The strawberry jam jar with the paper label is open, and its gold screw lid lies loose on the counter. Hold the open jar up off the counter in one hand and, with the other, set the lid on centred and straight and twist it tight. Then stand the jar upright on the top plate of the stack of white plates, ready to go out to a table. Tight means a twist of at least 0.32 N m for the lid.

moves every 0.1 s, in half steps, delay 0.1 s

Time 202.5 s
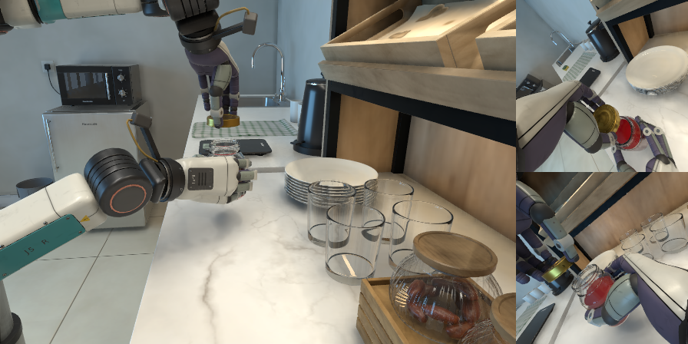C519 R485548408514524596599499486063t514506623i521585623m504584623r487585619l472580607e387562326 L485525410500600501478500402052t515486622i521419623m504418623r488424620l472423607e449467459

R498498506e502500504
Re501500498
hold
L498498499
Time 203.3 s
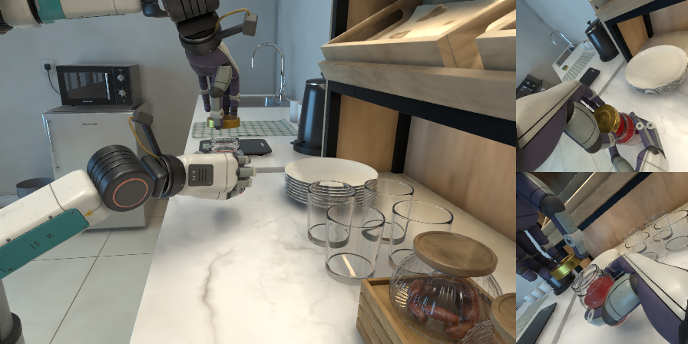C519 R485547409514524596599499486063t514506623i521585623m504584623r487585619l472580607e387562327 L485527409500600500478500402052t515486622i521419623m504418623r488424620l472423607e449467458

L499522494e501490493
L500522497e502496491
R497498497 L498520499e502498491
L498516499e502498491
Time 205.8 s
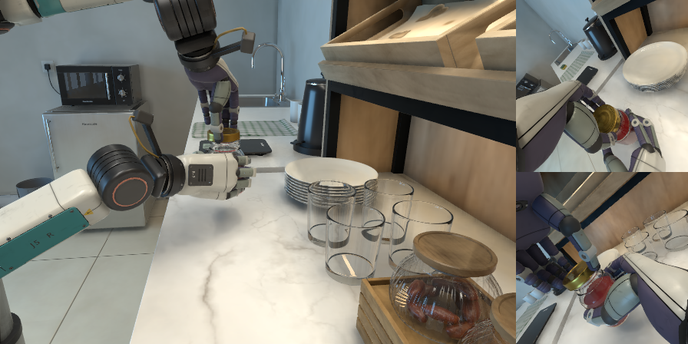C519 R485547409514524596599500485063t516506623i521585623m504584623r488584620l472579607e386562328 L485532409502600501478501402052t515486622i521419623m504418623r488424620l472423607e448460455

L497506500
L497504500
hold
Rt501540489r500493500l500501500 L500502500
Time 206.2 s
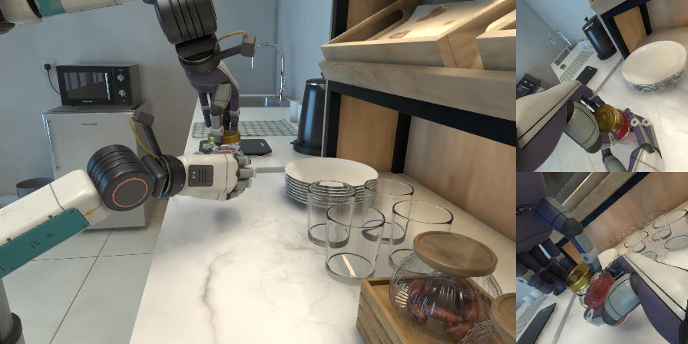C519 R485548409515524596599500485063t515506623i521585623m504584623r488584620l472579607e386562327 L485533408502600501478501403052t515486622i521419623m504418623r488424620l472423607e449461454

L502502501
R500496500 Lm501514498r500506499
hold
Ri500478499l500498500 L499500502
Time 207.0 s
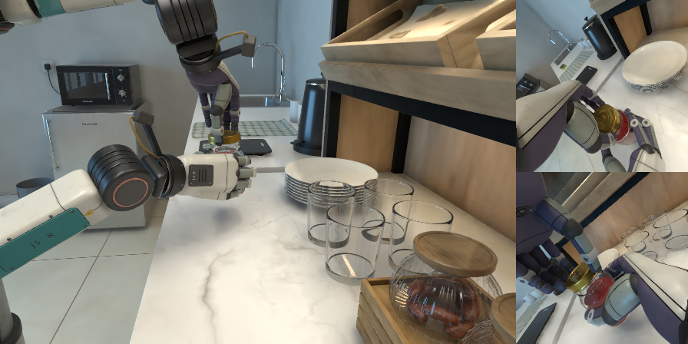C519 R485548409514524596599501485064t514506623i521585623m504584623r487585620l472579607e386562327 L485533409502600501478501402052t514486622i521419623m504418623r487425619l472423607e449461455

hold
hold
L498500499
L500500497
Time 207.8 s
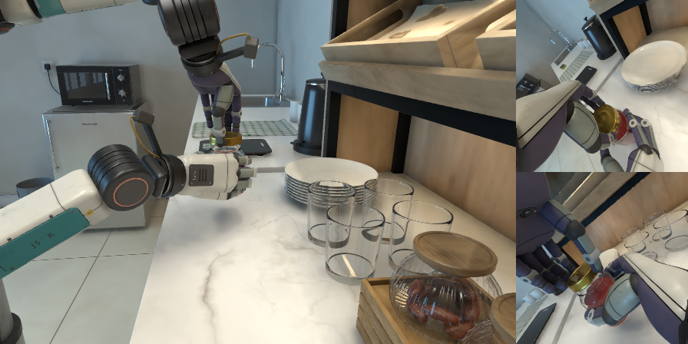C519 R485547409514524596599500485064t514506623i521585623m504584623r487585620l472580607e386562327 L486533409501600501478501402052t514486622i521419623m504418623r487426619l472423607e449461454

Lt504463487r501503500
hold
L501500498
L498502499
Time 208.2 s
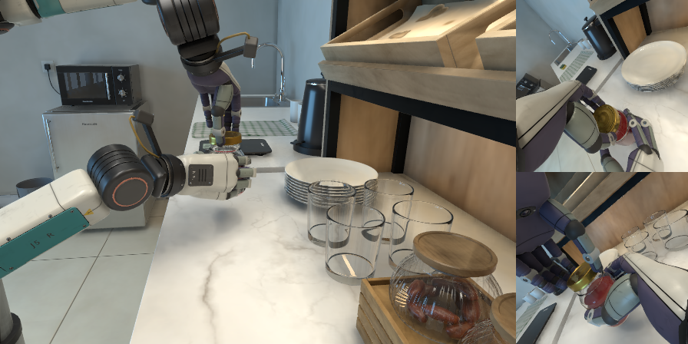C519 R485547409514524596599501485064t515506623i521585623m504584623r487584620l472580607e386562327 L486533409502600501478501402052t514486622i521419623m504418623r487425619l472423607e449461454

L497506500501502498500
L497506500501510498500
L497502500500522500500
L499500502500538500500
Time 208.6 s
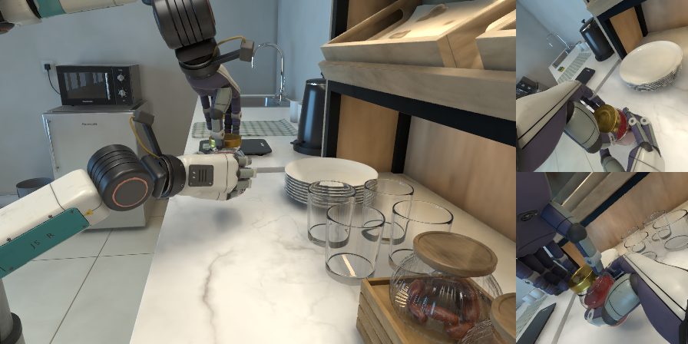C519 R486548409514524596599501485064t514506623i521585623m504584623r487585620l472580607e386562327 L485534408502600501469502405052t516485622i521419623m504418623r487426619l472423607e449461455

L499500502500554500500
L497500500500568500500e483480543
R497496500 L498500499500578500500
L498500499499584502500m501514497r500502500
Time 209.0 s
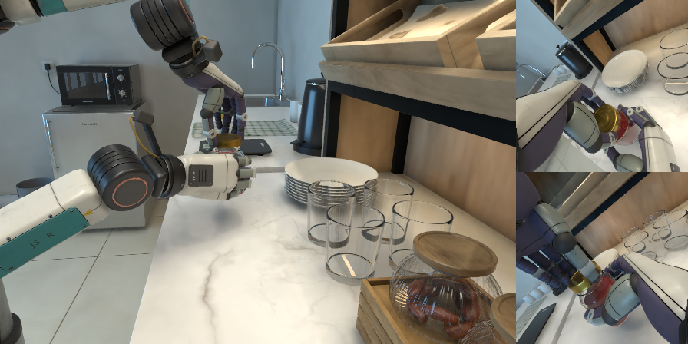C519 R486548409515524596599500485064t514506623i521585623m504584623r487585620l472580607e386562328 L485534408502600500428502431052t516486622i521419623m504418623r487426619l472423607e445457464

L497502500500584503500e468486569
L497500500500584500500
L496500499500584500500t501463487r501500500e461496571
L497500500500586500500
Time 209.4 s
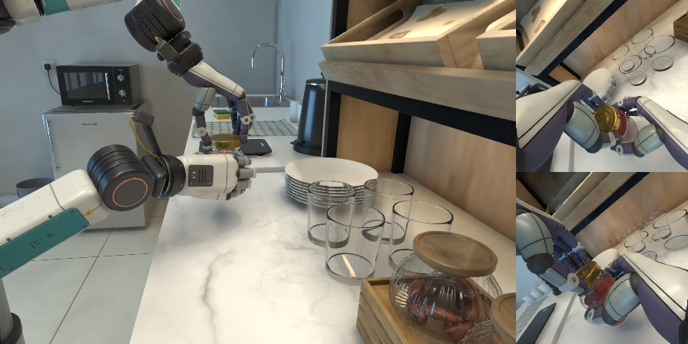C519 R485548409514524596599501485064t514506623i521585623m504584623r487585620l472580607e386562328 L485535408500600500402500480052t516486622i521419623m504418623r487426619l472423607e440456475

L497500500499586502500e459500560
L496500502499584502500r500502500
L496500502499580502500e472484529
R500496500 L499502502499568502500e482472509
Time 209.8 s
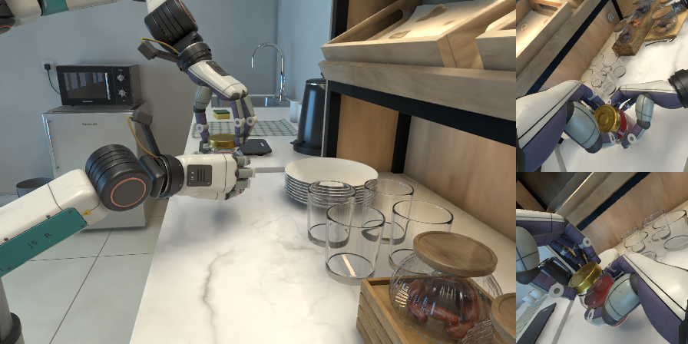C519 R485548409515524596599500485064t514506623i521585623m504584623r487585620l472580607e386562327 L484535408499600501413499550052t516486622i521419623m504418623r487426619l472423607e430454489

R500496500 L500502503499556502500e492468494
L499500502500550500500e497488497
L499500502500550500500e499534517
L502500501500552500500t500464487r500501500e501576531
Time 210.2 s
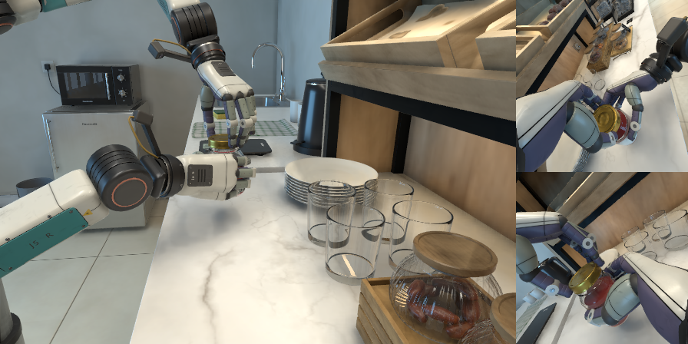C519 R485547409514524596599500485064t514506623i521585623m504584623r487585620l472580607e386562328 L484535409499600501440499580052t516486622i521419623m504418623r487426619l472423607e429453490

L500502503500552500500e502594530
L499502502499558502500e509596515
Re503500493 L497502500500572503500
R498498499 L499502502502582501500
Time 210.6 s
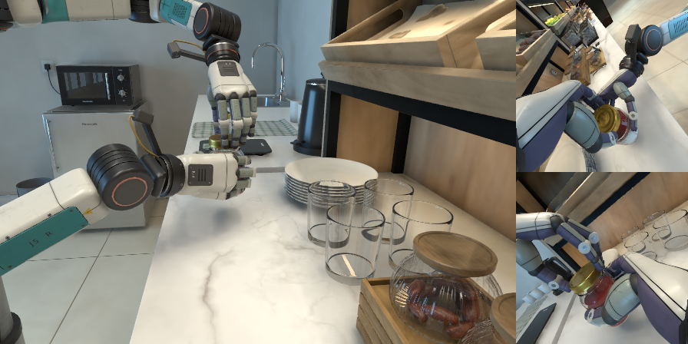C519 R485547409515524596599500485064t514506623i521585623m504584623r487584620l472580607e386562327 L484535409499600501482499598052t516485622i521419623m504418623r487426620l472423607e431471492

L502502501502586501500
L500498503500586503500e544528443
L497502503500584503500
L499502502502584501500e541510430
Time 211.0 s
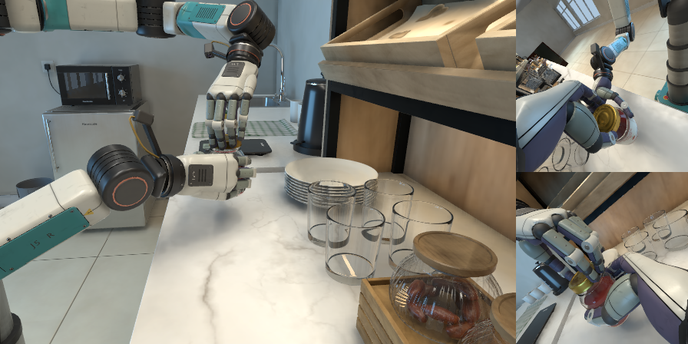C519 R485548409514524596599501485064t514506623i521585623m504584623r487584620l472580607e387563327 L484535409499600501538499593052t516485622i521418623m504418623r487425620l472423607e437477485

L500500500502586501500t499465488i499526497m501515497
L500500500503586503500e538494418
L499504502503584503500
L499500502503578500500e523490434
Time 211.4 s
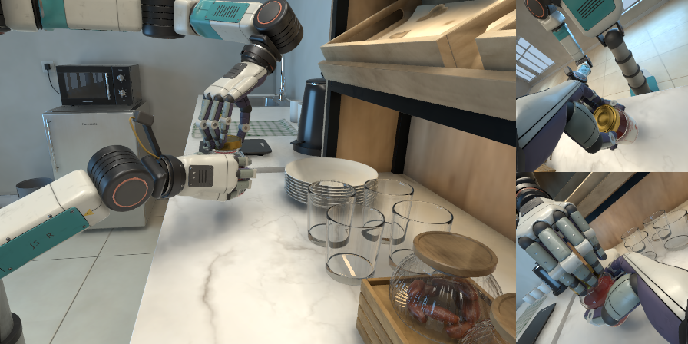C519 R485548409514524596599501485064t514506623i521585623m504584623r487584620l472580607e387562327 L485535410499600502589500545052t515485622i521418623m504417623r487425620l472423607e447478465

L499498502503564500500
L500500500504552501500
R500498500 L501502498503544503500t499465488i499526496r501503499
L500500500502540501500
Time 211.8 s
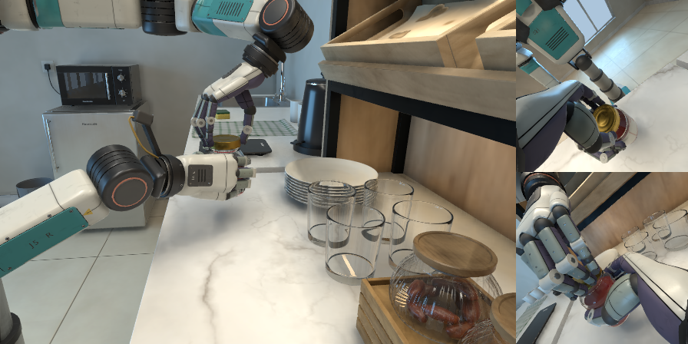C519 R486548409515524596599500485064t514506623i521585623m504584623r487584620l472580607e386562327 L485535410500600502600500505052t516485622i521418623m503417623r487425620l472423607e450477455

L499500502501540498500
L499500502501540498500e506492479
L500500500502540501500
L500500500502540501500e501486483
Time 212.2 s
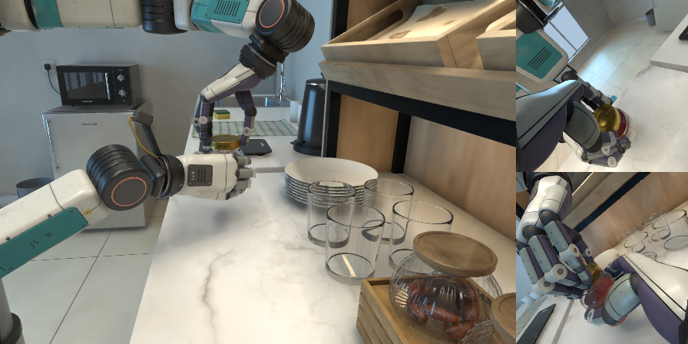C519 R485548409516524596599500484063t515506623i521585623m504584623r487584620l472580607e386563328 L485535410500600503598500479052t518485622i521418623m503418623r488426619l472423607e451476452

Re506490489 L499498502501540498500t495464487e502470481
L497500500501532498500
L500500500500518500500t492464487
hold
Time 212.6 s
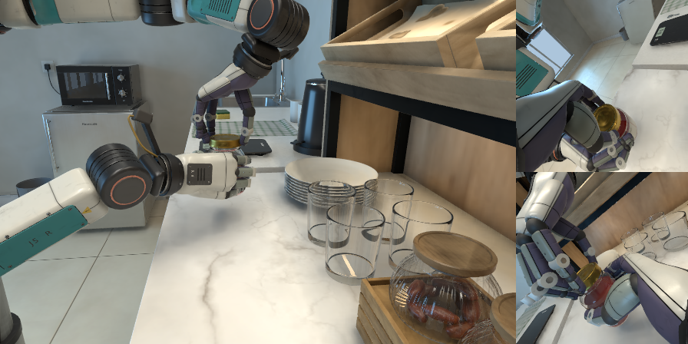C519 R485547409516524596599500483063t515506623i521585623m504584623r487584620l472580607e386562328 L485535409501600503590500457052t520485622i520418623m503419623r488427619l472423607e451472449

hold
Rt500539489i500477498r502493499l500499500 Lt490464487m503514497
Lt495480496i500515499m502508499r500500501
L497500500t499498500i500501500m500501500r500500501
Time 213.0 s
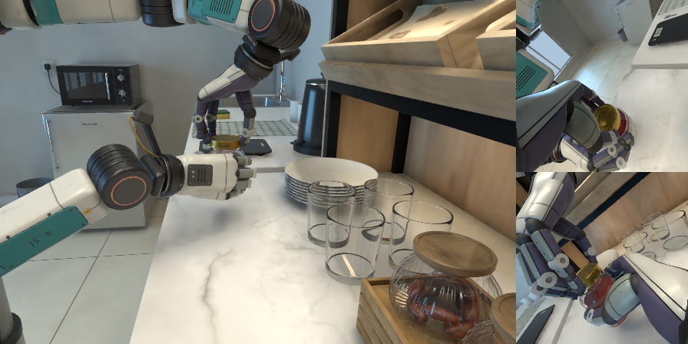C519 R486548409516524596599500483063t515506623i521585623m503584623r487584620l472580607e386563329 L486535410500600503590501456052t520485622i520418623m503419623r488427619l472423607e451473448

Lt500501500i500499500m500499500r500499500l500499500
R498496499 L500500500
R500498500 L502500501t499500500i501500500m500499500r500499499l500498500
Lt499501500i501500500r500498500l500498500
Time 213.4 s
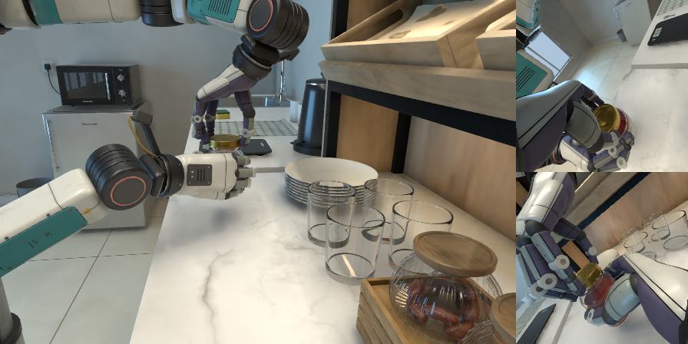C519 R485547409515524596599500484063t515506623i521585623m504584623r488584619l472580607e386562327 L485535409501600503590501455056t521487622i520415623m502416623r487425619l472422607e451473448

L499500502t499504500i500497500m500496500r500495500l500495499
R498498499 Li500497500m500496500r500495500
Lm500496500r501495500
Li499500500m500499500r501498500
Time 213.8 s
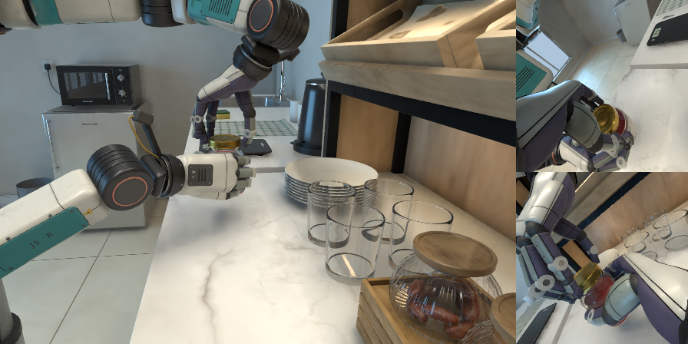C519 R485548409514524596599500485063t514506623i521584623m504584623r488584619l472580607e387562327 L486535410501600503589501455063t520491622i520412623m502412623r487420619l472417606e451473448

L498492499t498505500i500497500m501497500r500493500l500495499
L497478500500498500500t497507500i501494499m501494500r500489500l500492497
L495464509500494500500t496507500i501494499m502494500r499489500l501492497
L493458525500486500500m501497500r500493500l500493498e492472529
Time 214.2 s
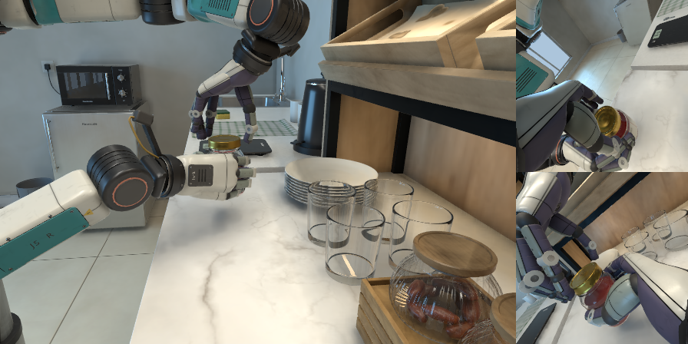C519 R485548409514524596599500485063t514506623i521584623m504584623r488584619l472580607e387562327 L485531410501600503590501457075t517497622i521407622m503407623r488410619l472410604e451471450

L490458541500478500500t498501500i501500500m501500500e488468544
R497496500 L484462551500470500500i500502501e482464555
R509492505500504500500e508500509 L484464559500466500500e478464562
R534484515500510500500e524498527 L485464563500466500500i500501500e474472564
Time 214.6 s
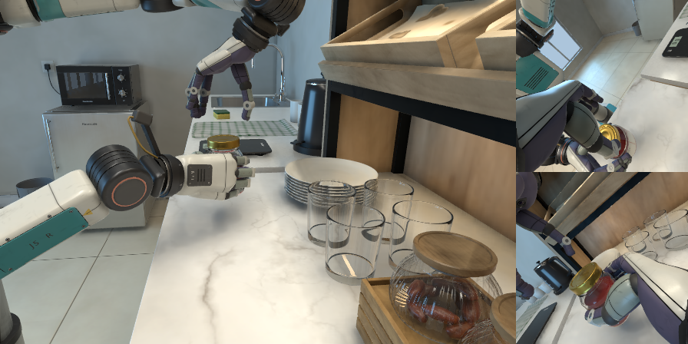C519 R485548409515524596599500485063t514506623i521584623m504584623r488584619l472580607e387563327 L483524420501600503597500474076t515498622i521407622m504407623r488407619l472407603e448465458

R557474525497516500500t503539489r500492500e543496545 L485466563500464500500e473480563
R572470532497522500500e556494558 L485468563500464500500e471486561
R579470536499524502500e565488560 L485464563500464500500l500501500e467486560
R580480538499522502500e567484551 L483466563500464503500e465486559
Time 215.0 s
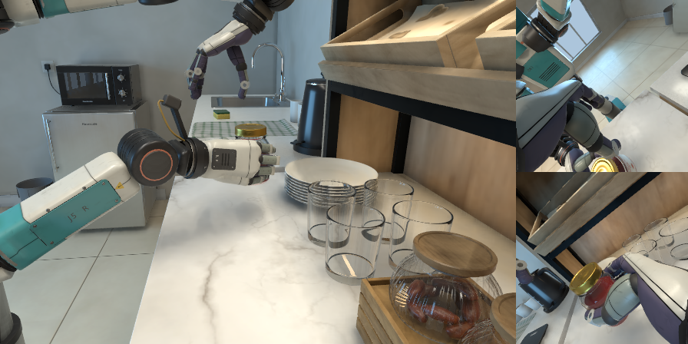C519 R502542416529525592595501470063t514506623i521584623m504584623r488584620l472580607e399561339 L479515435500600503600500505076t515498622i521408622m504407623r488407619l472407603e440459476

R578486537500520500500e569478542 L483466563499464502500
R575494537500518500500e569474535 L483466563500466500500
R575498537500516500500e569470532 L485466557500468500500
R576500533498516499500e569464532 L487472548500472500500
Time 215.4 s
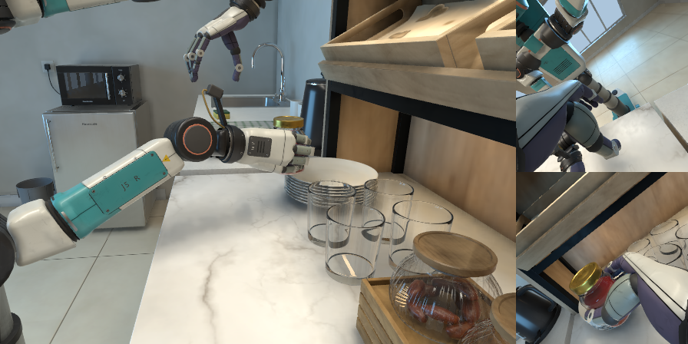C519 R518541424540526588591501458063t514506623i521584623m504584623r488584620l472580607e411557345 L476509448499600502596500528076t515498622i521408622m504407623r488407619l472408603e433456486

R573502531500516500500e565460531 L491480534502480501500
R564506529500512500500e559460529 L494490513
R554510523500508500500e549464522 L497496500500498500500
R542516518e539470516 L498500499
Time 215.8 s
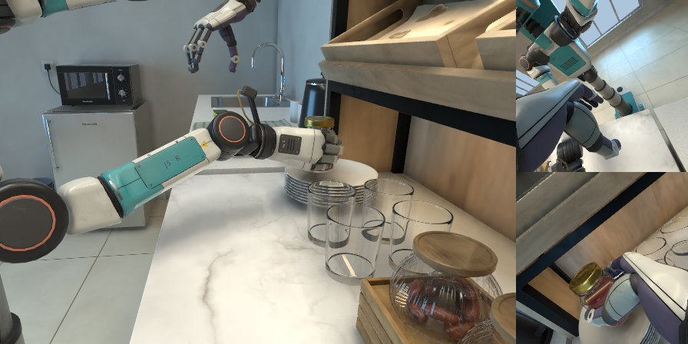C519 R535543431549525583586500449063t514506623i521584623m504584623r488584620l472580607e428546353 L475505453498600502592501540076t515498622i521408622m504407623r488407619l472408603e428455491

R530520514500502500500e530476511 L499500502
R518518509e519482508
R510514503e512490502
R503510500e508496496
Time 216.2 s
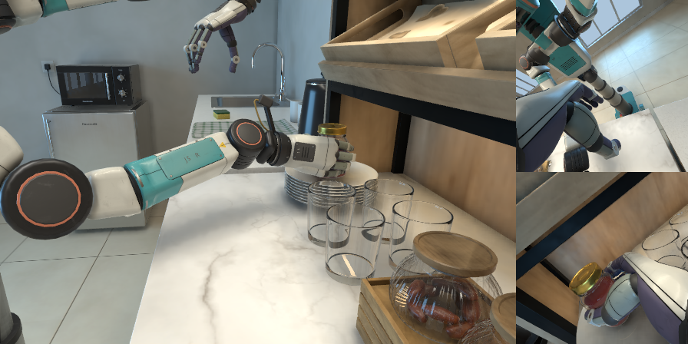C519 R540547434550525583586500448063t514506623i521584623m504584623r488584620l472580607e432543355 L475505454498600502592501540076t515498622i521408622m504407623r488407619l472408603e428455491

R500506497e505498494 L498498499
Re503500497
L498498499
hold
hold
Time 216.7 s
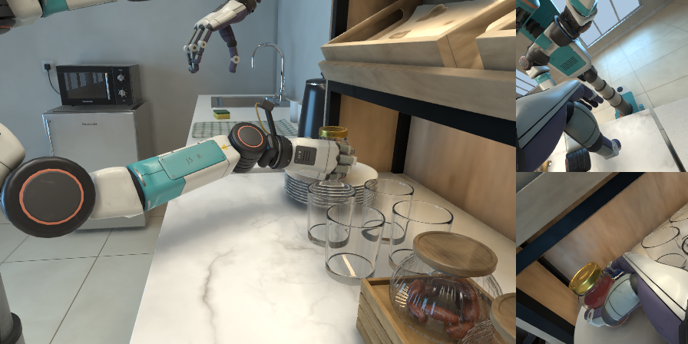C519 R540548434550525583585500448063t515506623i521584623m504584623r488584620l472580607e433542355 L475505454498600502592501540076t515498622i521408622m504407623r488407619l472408603e428455491

Rt501523497i500488500m500492499r500496500
Rt500502500i500499500m500499500r500499500
Rt500499500i500501500m500501500r500501500l500501500
hold
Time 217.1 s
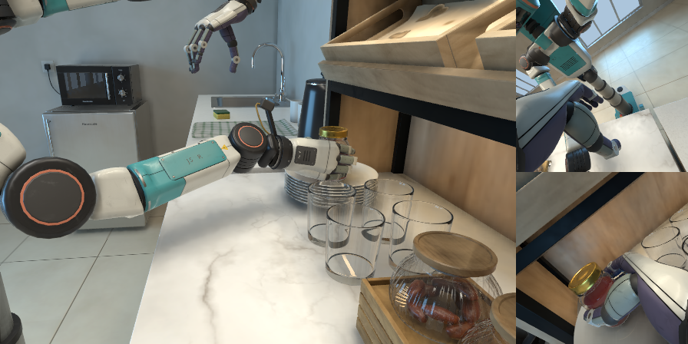C519 R540548434550525583586500448067t515503623i521585623m504585623r488585620l472580607e433542355 L475505454498600502592501540076t515498622i521408622m504407623r488407619l472408603e428455491

R498500499t500501500i500501500m500501500r500502500l500502500
R501500498t500501500i500501500m500501500l500502500 L501500498
Rt500497499i500504500m500505500r500505500l500505499
Ri500506499m500507500r500506500l500506498
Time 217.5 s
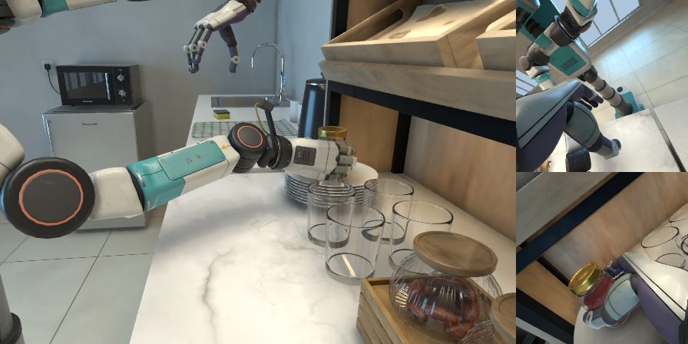C519 R540548433550525583585500448070t515502623i521588623m504587623r488587620l472583606e433542355 L475505454498600502592501540076t515498622i521408622m504407623r488407619l472408603e428455491

Rt500499499i500504500m500505500l500506498 L500498500
Rt500502499i500501500m500502500r500502500l500505498
R494496495t500500499i500502499m500503500r500503500l500508497
R484488487t500496500i500505499m500506500r500506500l500508497
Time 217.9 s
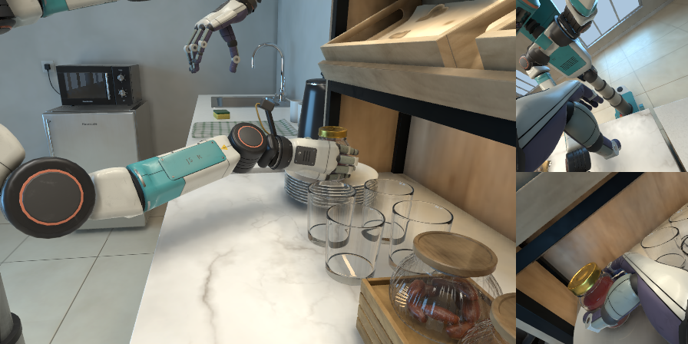C519 R540548433550525583585500448075t515502622i521592622m504592623r488592620l473590604e433543354 L475505454498600502592501540076t515498622i521408622m504407623r488407619l472408603e428455491

R476480478t500492500i500508498m500509500r500509500l500508497
R471474472t500490500i500510497m500511500r500511500l499507496
R464472468r500506500l499506497
R454470468e483516451
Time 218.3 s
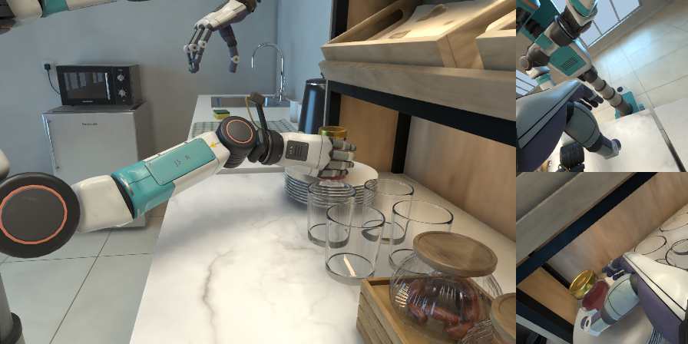C519 R535544428550525583585501448093t515493622i521601620m504602623r487603620l472599600e431545348 L475505454498600502592501540076t515498622i521408622m504407623r488407619l472408603e428455491

R444470470r500502500e478518451
R436470471500500500500t500499500e471520456
R433472474e469520462
R442476479e476514466
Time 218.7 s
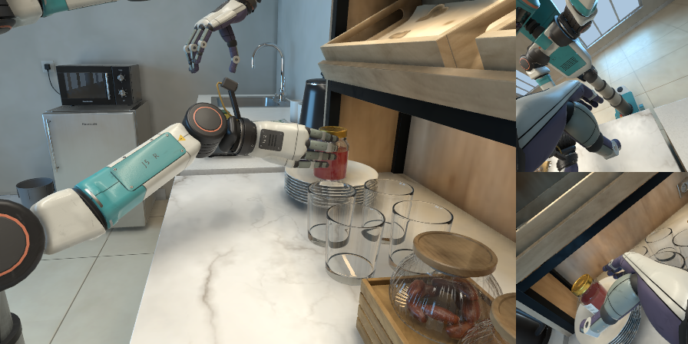C519 R520536420551526582585500448093t515490622i521603619m504605623r487606620l472601598e423551336 L475505453498600502592501539076t515498622i521408622m504407623r488407619l472408603e428455491

R462484487e488504470
R483492496e498500483
hold
hold
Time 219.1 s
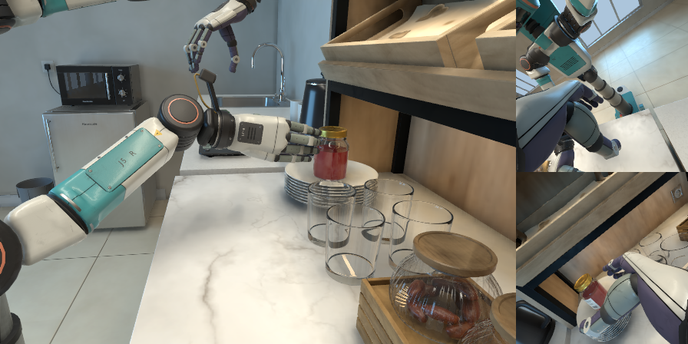C519 R515534419550526583585501448093t515490622i521603619m504605623r487606620l472601598e422551332 L475505454498600502592501540076t515498622i521408622m504407623r488407619l472408603e428455491

hold
R498498496
hold
hold
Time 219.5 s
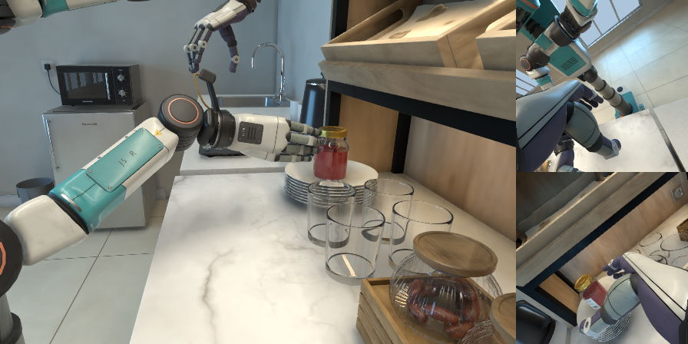C519 R515534418550526583585501448093t515490622i521603619m504605623r487606620l472601598e422551332 L475505454498600502592501540076t515498622i521408622m504407623r488407619l472408603e428455491

R500500500
hold
hold
hold
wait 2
